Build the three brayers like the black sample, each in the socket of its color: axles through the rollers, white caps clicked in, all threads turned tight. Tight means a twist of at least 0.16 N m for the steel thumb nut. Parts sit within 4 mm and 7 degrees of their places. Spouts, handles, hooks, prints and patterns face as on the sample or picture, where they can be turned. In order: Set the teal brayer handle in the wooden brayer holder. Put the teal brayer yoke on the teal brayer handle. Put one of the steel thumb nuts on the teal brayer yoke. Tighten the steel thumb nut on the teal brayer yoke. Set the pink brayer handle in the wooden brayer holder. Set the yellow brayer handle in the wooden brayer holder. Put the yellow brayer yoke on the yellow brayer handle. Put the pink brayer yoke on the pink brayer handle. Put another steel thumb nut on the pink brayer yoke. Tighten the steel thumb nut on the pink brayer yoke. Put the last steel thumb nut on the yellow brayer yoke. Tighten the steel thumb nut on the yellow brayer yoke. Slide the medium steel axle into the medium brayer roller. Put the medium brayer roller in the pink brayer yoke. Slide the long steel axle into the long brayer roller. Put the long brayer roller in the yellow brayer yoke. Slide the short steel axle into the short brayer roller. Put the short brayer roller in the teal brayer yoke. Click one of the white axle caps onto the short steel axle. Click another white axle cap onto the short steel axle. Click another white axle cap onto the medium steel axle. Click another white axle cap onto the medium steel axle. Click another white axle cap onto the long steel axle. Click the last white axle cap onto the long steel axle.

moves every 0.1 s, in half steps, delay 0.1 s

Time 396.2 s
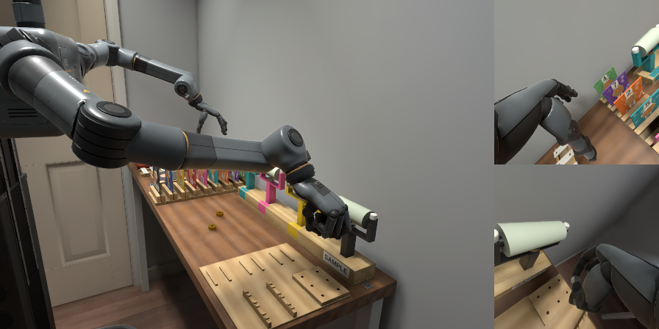C517 R547582408501600500584499445003t517532607i525556609m506545564r487542557e447522376 L463564589500600500405500469096t517513622i529394623m506393625r482393621e358485592

R517434582502448501500
R519442586500448500500
R517452592500448500500
R516468593500448500500
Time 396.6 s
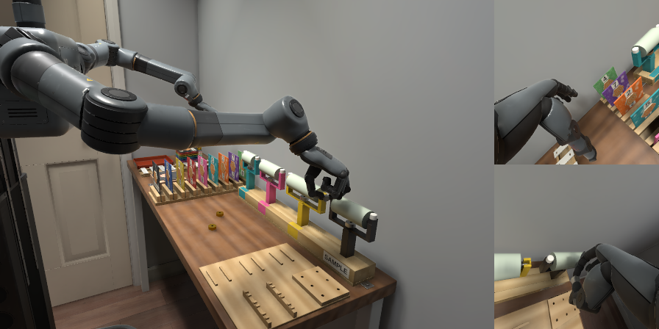C517 R551569427500600500598500481003t517532607i525556609m506545564r487542557e451518380 L463564589500600500405500469096t517513622i529394623m506393625r482393621e358485592

R519488593500446500500
R517510579500452500500
R512528558502462501500
R506534532503474500500
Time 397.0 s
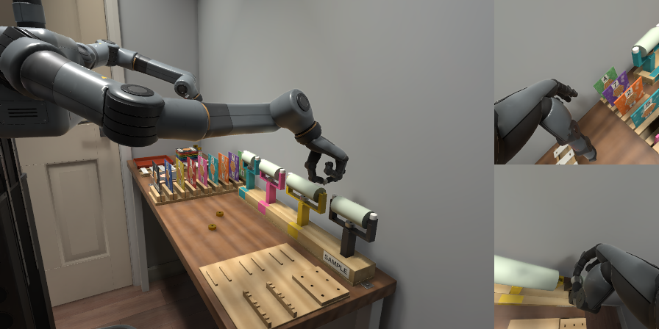C517 R554570444499600500599501516003t517532607i525556609m506545564r487542557e455518388 L463564589500600500405500468096t517513622i529394623m506393625r482393621e358485592

R502524514501486498500
R500512503
R500504500
hold
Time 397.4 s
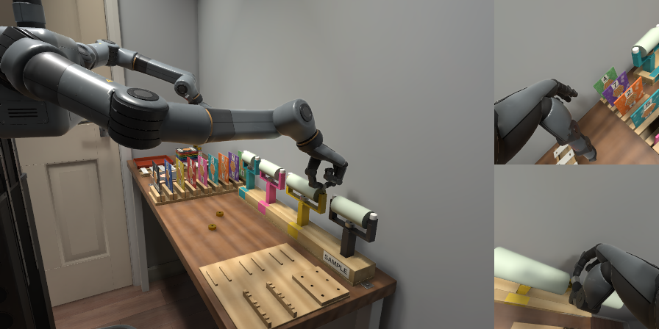C517 R554574446500600500598500522003t517532607i525556609m506545564r487542557e455520390 L463564589500600500405501469096t517513622i529394623m506393625r482393621e358485592

hold
hold
R500502497
R500506497
R500508497
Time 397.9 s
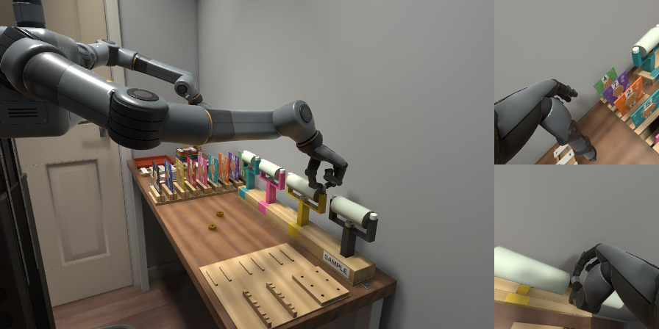C517 R554574445500600500598500522003t517532607i525556609m506545564r487542557e455520390 L463564589500600500405500469096t517513622i529394623m506393625r482393621e358485592

R500508497
R500510497
R500510497
R500508500
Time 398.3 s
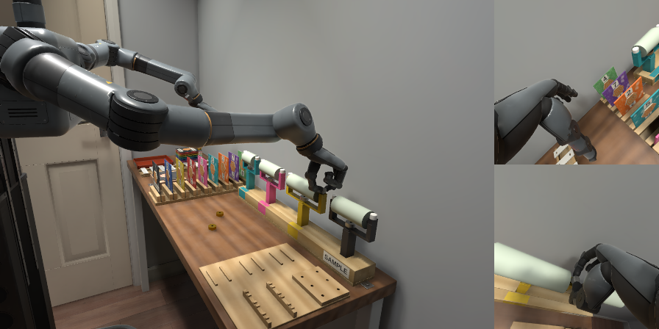C517 R554576445500600500598500522003t517532607i525556609m506545564r487542557e455521390 L463564589500600500405500469096t517513622i529394623m506393625r482393621e358485592

R500506500
hold
hold
hold
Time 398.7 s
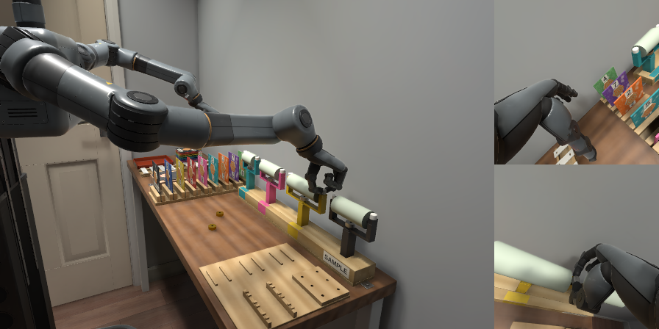C517 R554577445500600500598500522003t517532607i525556609m506545564r487542557e455521390 L463564589500600500405501469096t517513622i529394623m506393625r482393621e358485592

hold
hold
hold
hold
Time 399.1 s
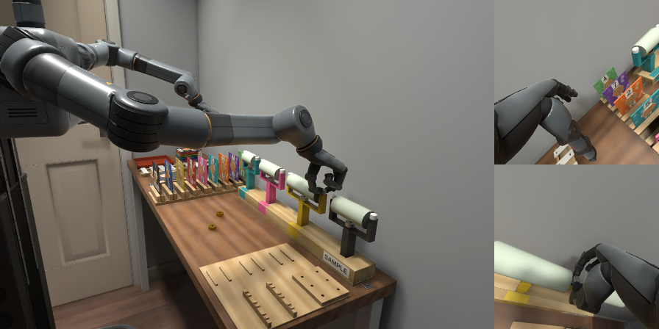C517 R554577445500600500598500522003t517532607i525556609m506545564r486542557e455521390 L463564589500600500405501469096t517513622i529394623m506393625r482393621e358485592

hold
hold
hold
Rt501504499i499496498
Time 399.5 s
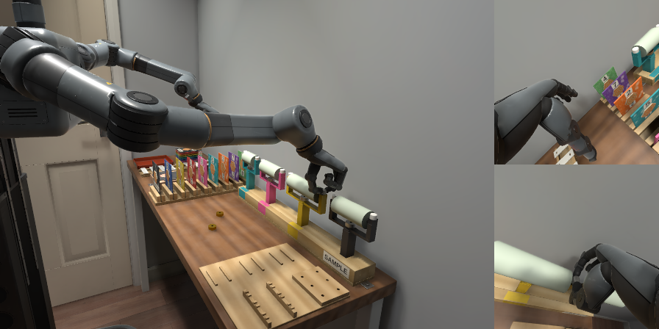C517 R554577445500600500598500522003t517532607i525556609m506545564r487542557e455521390 L463564589500600500405501469096t517513622i529394623m506393625r482393621e358485592

Rt500501500i500499500
Rt500499500i500501500
Rt500498500i500502500
Rt500497500i500503500
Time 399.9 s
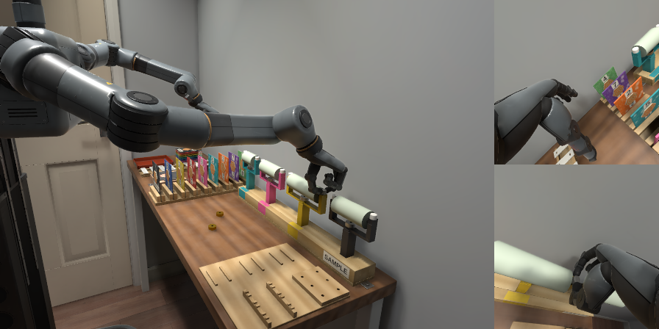C517 R554577445500600500598500522005t516530607i525558609m506545564r487542557e455521390 L463564589500600500405500469096t517513622i529394623m506393625r482393621e358485592

Rt500497500i500503500
Rt500496500i500504500
Rt501499500i501505500m500499504r500499504
Rt501501500i500503500m500500506r500499505
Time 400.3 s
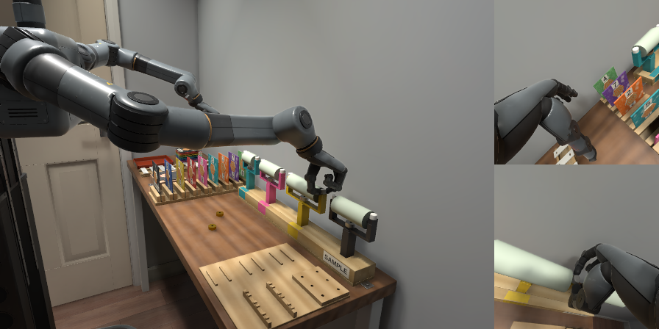C517 R554577445500600500598500522010t516527607i525562609m506545564r487542557e455521390 L463564589500600500405500468096t517513622i529394623m506393625r482393621e358485592

Rm500500506r500500506
Rm500500506r500499506
Rm500499505r500499505
Rm500499504
